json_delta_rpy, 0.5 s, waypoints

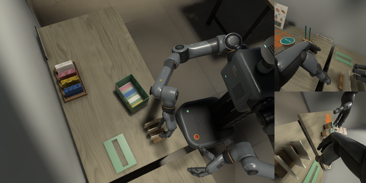R 583 147 986, 48 14 -86, -35 94 -5, 20, tips 17 29 124, 25 65 125, 6 65 125, -14 66 121. L 477 332 1041, 54 -51 -67, -62 -78 10, 96, tips 17 13 122, 29 -106 124, 6 -107 125, -18 -107 121. Base. Camera 847 392 2158, -15 -38 -91, -97 23 6

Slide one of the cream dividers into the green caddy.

{"right": {"position": {"x": -3.4, "y": 5.9, "z": -80.7}, "rotation": {"roll": 4.4, "pitch": 1.3, "yaw": -3.4}, "thumb": {"thumb_x": -0.2, "thumb_y": -0.3, "thumb_z": 0.1}, "index": {"index_x": -0.4, "index_y": 0.3, "index_z": 0.3}, "middle": {"middle_x": 0.0, "middle_y": 0.2, "middle_z": 0.1}, "ring": {"ring_x": -0.5, "ring_y": -0.1, "ring_z": 0.0}}, "left": {"position": {"x": -0.2, "y": -0.1, "z": 0.2}}}
